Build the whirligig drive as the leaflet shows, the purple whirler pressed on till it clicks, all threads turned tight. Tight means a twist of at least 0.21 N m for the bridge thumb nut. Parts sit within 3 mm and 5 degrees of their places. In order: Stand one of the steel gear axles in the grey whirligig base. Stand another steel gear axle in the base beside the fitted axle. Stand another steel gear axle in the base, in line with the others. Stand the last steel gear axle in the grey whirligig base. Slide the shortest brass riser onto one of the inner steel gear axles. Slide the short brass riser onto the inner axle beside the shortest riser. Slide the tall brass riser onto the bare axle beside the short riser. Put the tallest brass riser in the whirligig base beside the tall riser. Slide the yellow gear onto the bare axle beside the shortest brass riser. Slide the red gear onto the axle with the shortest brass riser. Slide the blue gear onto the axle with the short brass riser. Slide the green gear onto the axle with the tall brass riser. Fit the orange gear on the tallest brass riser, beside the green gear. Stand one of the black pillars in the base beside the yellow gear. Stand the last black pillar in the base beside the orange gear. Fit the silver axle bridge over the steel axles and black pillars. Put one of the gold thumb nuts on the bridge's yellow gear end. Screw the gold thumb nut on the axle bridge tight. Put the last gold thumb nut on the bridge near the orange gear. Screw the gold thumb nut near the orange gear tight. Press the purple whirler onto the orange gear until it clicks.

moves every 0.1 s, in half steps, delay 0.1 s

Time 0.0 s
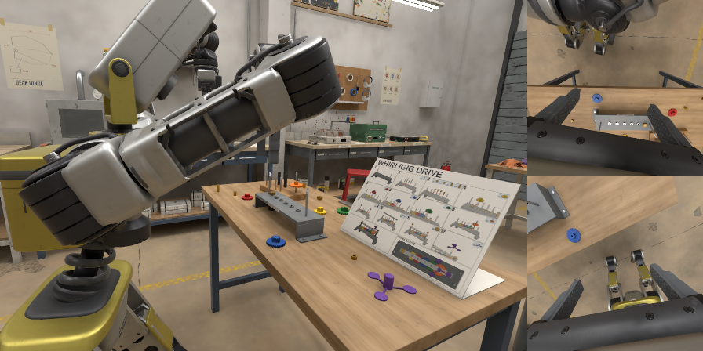C512 R502524404500600500522500402110e510488335 L458503454500600500478500598110e393471478

hold
R500494500 L500494500
R500482500e500482500 L500480500e500482500
R500468500e500466500 L500468500e500466500
R500464500e502462499 L500466500e499462503
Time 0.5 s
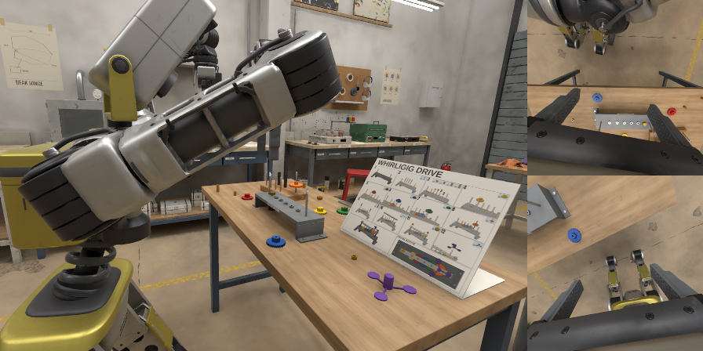C512 R502521404500600500522500402110e510487335 L458500454500600500478500598110e393469477

R500474500e502472499 L500476500e499472503
L500488500
hold
R500500500 L500500500
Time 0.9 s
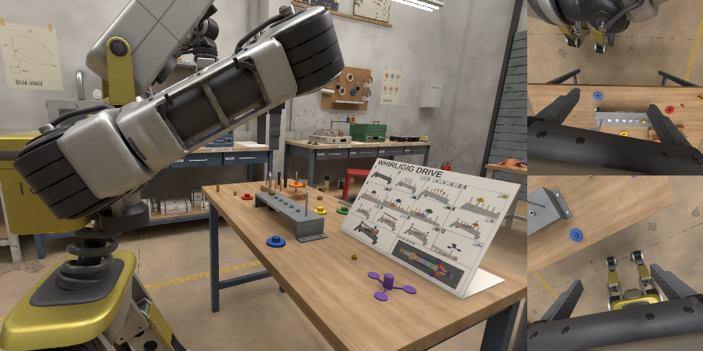C512 R502517404500600500522500402110e510481335 L457495454500600500478500598110e393463478

hold
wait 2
L501500502
L500500506497496499500
L498500511497492497500
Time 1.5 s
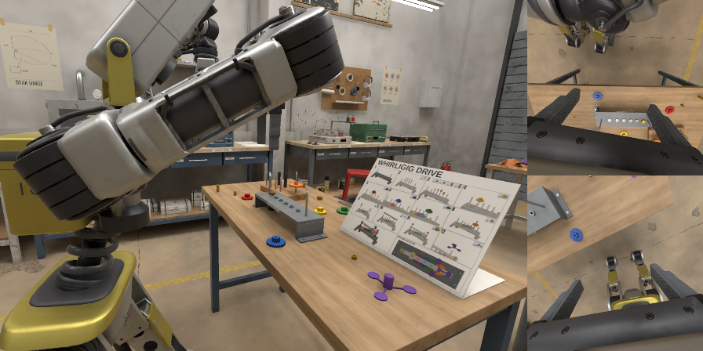C512 R502517404500600500522500402110e510481335 L458495454500600500478500598110e393463478

L497500516494488494500
L497500520492484495500e482518509
L497502527491482493500e480522509
L496504531488478491500e478530514
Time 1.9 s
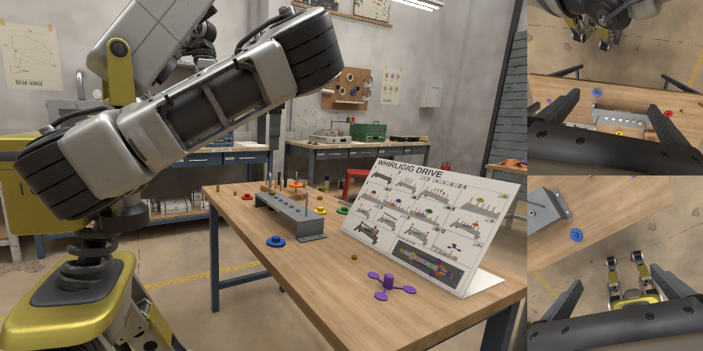C512 R502517404500600500522500402110e510481335 L457495458504600495468506595110e391467480

L495508534487476492500
L496510537484474491500
L496514537482472492500
L497518539480472492500
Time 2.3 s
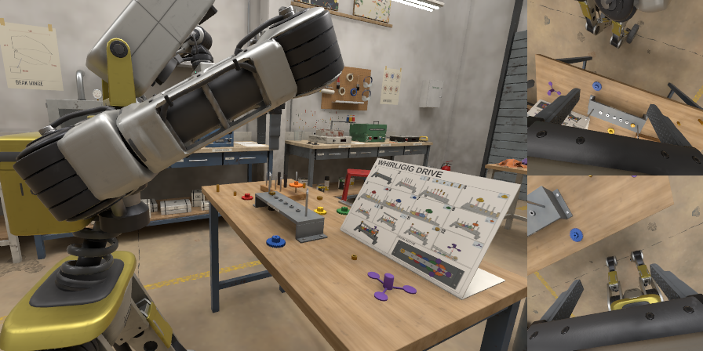C512 R502517404500600500522500402110e510481335 L456497466513598485452520585110e386475484

L502522540478472493500
L505528538477472495500e491556529
L508532535476472498500e496562531
L513536531474474499500e503564531
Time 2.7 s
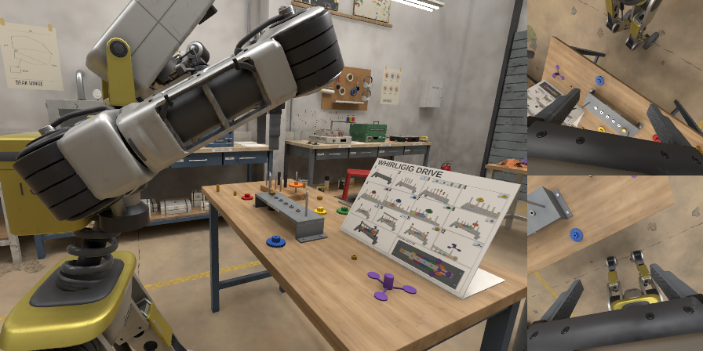C512 R502517404500600500522500402110e510481335 L457503475522593472436536568110e383487490

L518540527475476501500e513562531
L525542521474478505500e518564532
L533544514476480509500e529560532
L539546507478484510500e541554532
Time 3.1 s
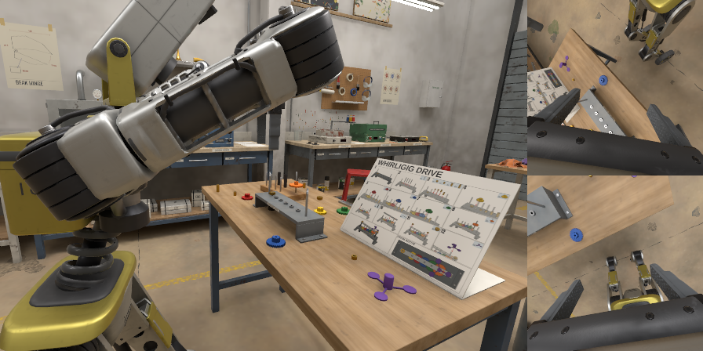C512 R502517404500600500522500402110e510481335 L461512480527586457425546547110e385501497

L542544500481486511500e544548529
L546540492484488514500e550540527
L550538486489488517500e556532526
L551536482492490518500e559522523
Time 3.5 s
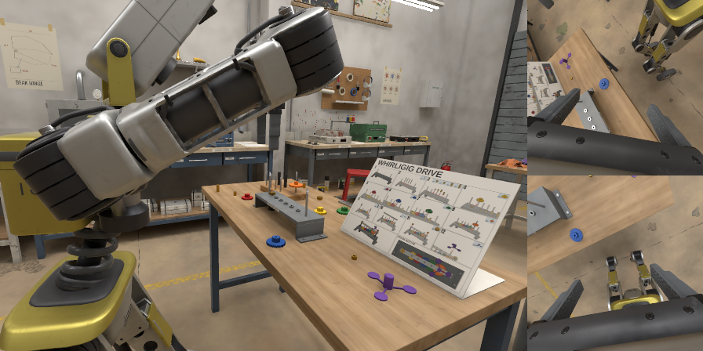C512 R502517404500600500522500402110e510481335 L471521479523582448416544533110e395511503

L549532478496492518500e557512518
L549530476500492519500
L546526475505492519500e564498511
Re500496500 L542522476511490517500e558486507
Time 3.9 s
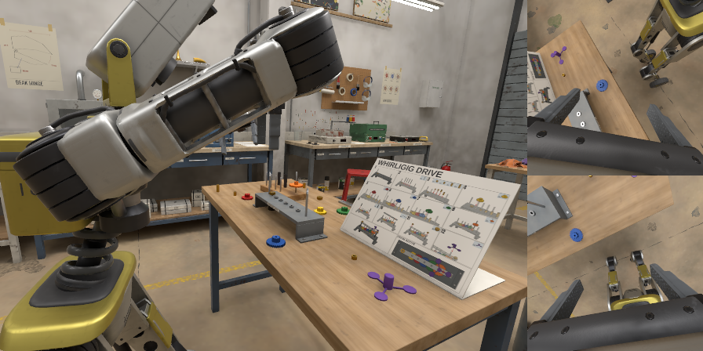C512 R502517404500600500522500402110e510481335 L481527475516584447410534527110e408515507

L539518479514490516500e554476502
L540516481519488517500e555468499
L536514487521486516500e550464497
L528510494520486514500e538464495
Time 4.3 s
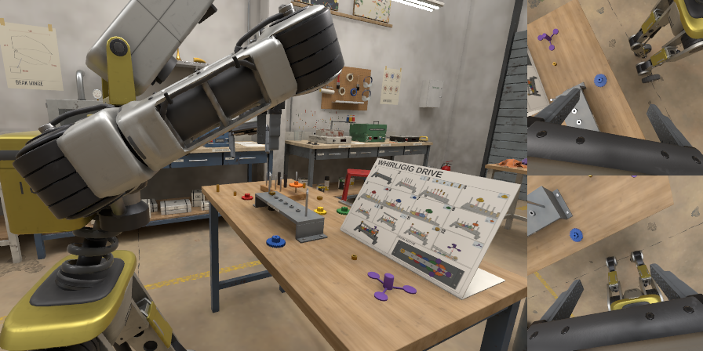C512 R502517404500600500522500402110e510480335 L491532470507591459404517521110e421510508

L523508500521486512500e533460492
L520506503523484511500e526458490
L518502508522484509500e524460489
L515500512522484507500e517464489
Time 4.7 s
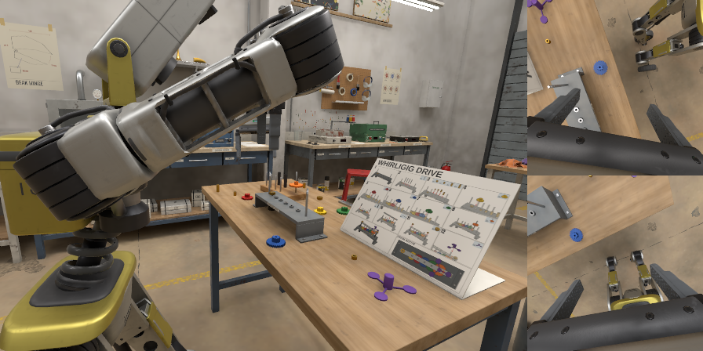C512 R502517404500600500522500402110e510481335 L496533470502597475401505511110e428501507

L512498515521484505500e513466489
L508496516520486503500e507466489
L505496515518488502500e502466489
L505496513515488501500e503474490
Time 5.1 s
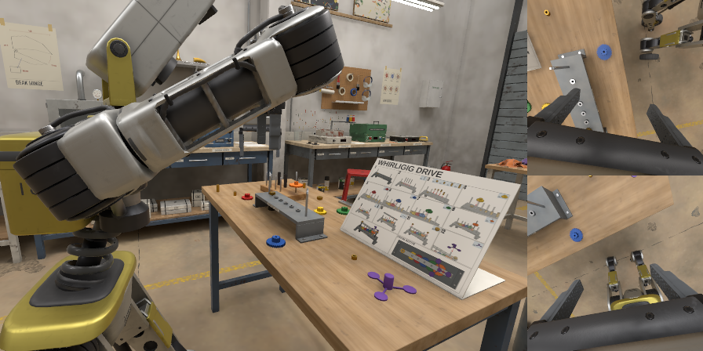C512 R502517404500600500522500402110e510481335 L498533473500600491400500501110e432494504

L505494513513490500500e504482492
L502496512509492501500e502484493
L501498508507494502500e501488496
L501498504e501492497
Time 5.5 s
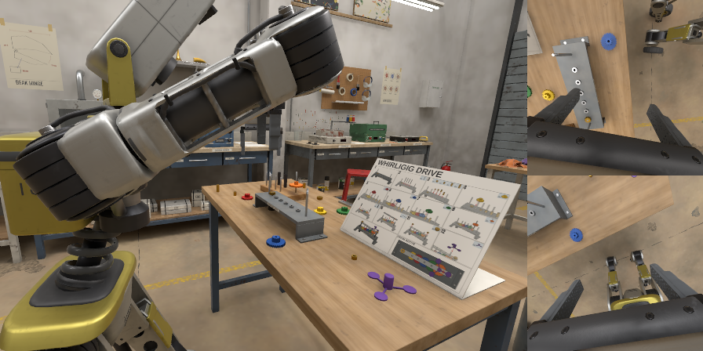C512 R502517404500600500522500402110e510481335 L499532476500600499400500493110e432489502

hold
hold
hold
R510502486500508500497e498492482 L513504506500500500494
R523506470500518500489e495486463 L529508515500500500479
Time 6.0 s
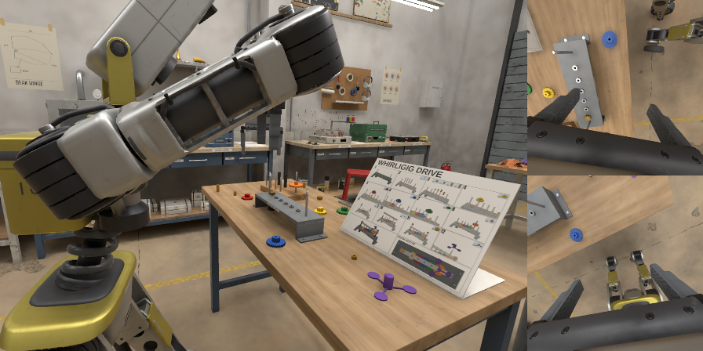C512 R502517404500600500522500402110e510481335 L499532476500600500400500492110e432488502

R540510447500532500500e500494442 L551516524
R553514430500546500489e503504427 L570522534500500500480
R567516414500556500500 L588528543
R572518404500560500490 L598532548499500498480
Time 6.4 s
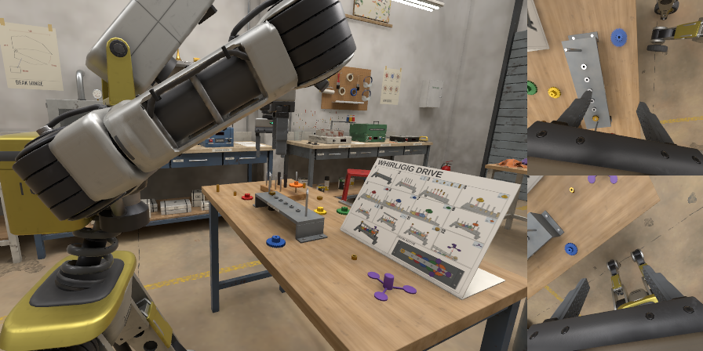C512 R510519394500600500498500400088e510479323 L509535482499600500400499492069e440487499

R575520401500560500500 L601532551
R575518401500562500490 L599532549502500499485
R574518403498562501500e484516427 L591530546
R574520403498562501489e481516437 L580524539501500497494
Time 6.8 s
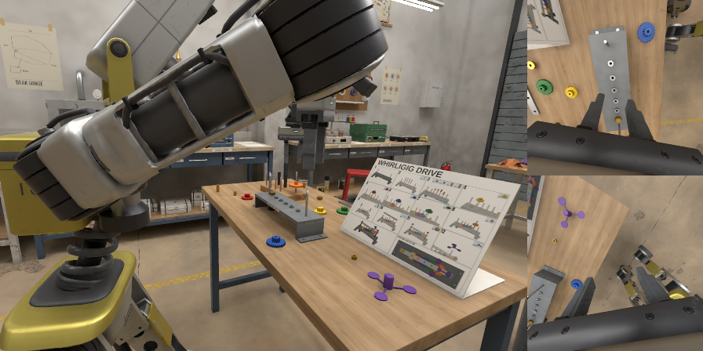C512 R526523372500600501454501411068e509484304 L531542492499600499400499492034e459489492

R574518403500562500500e482518443 L557518528
R575518401500562500490 L536512517
R575518403499562498500 L518504508
R572518404497560499492
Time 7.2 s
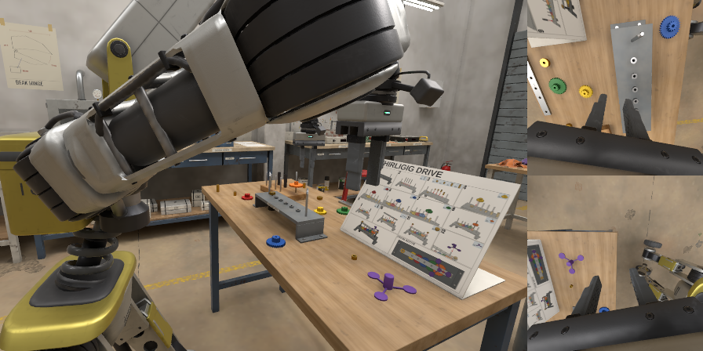C512 R543527351499600501418500443047e505488291 L544546499500600500400500492028e473495483

R566516412498556501500
R558514424500548500497
R544512444499536498500
R528508465499522498500
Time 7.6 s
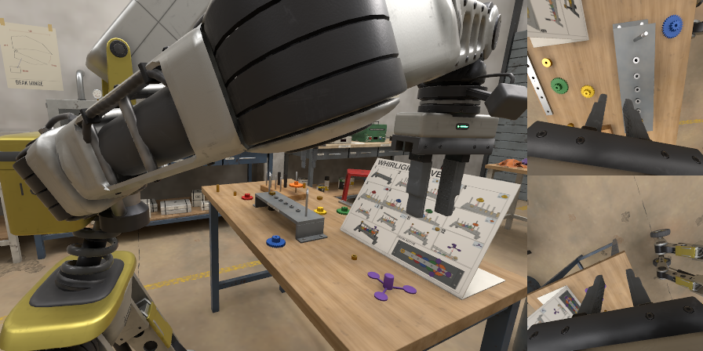C512 R557531331499600501402499482036e504493286 L544546499500600500400500492028e474496482

R514502484499510498500
hold
R500500500
hold
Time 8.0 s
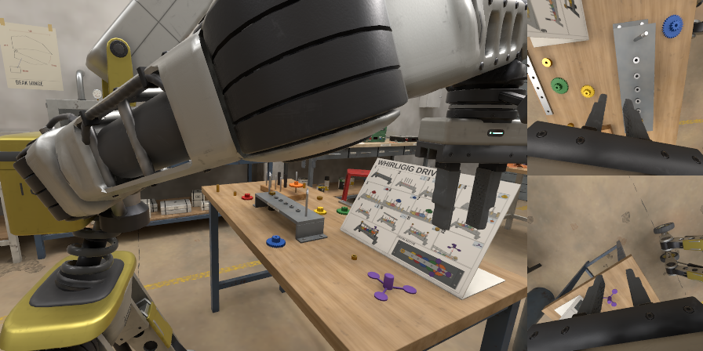C512 R561532326500600500400500493036e504493285 L544546499500600500400500492028e474496482

hold
B500500504
B500500512
B500500521
B500500529
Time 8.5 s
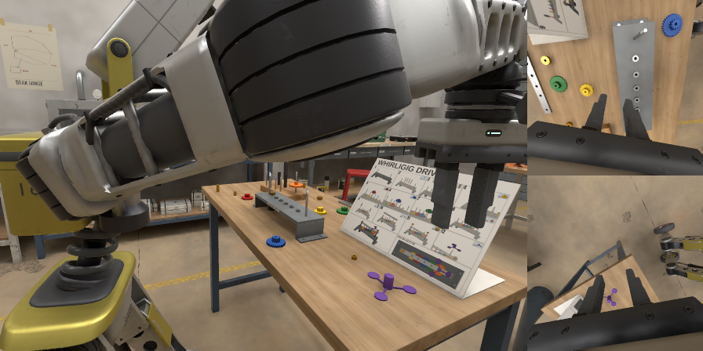C512 R561532327500600500400500492036e505493286 L543546500500600500400500491028e472496483

R499500503 L499500503 B500500536
B500500543
R501500502 B500500551
R501500502 L498500501 B500500557
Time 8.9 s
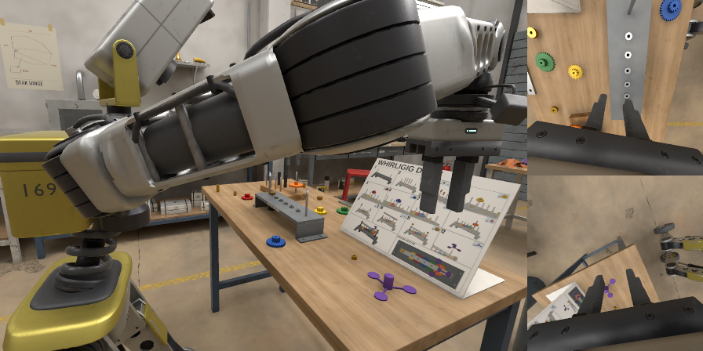C512 R566532344500600500402500480036e514493296 L528546513500600500402500480028e461496488

B500500563
B500500568
R501500502 B500500572
B500500576
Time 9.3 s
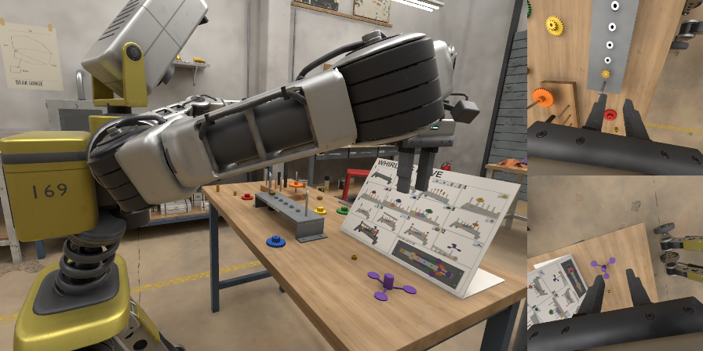C512 R570532372500600500408500462036e528493315 L500546531500600500408500462028e439496494

L498500501 B500500579
B500500580
B500500581
B500500581
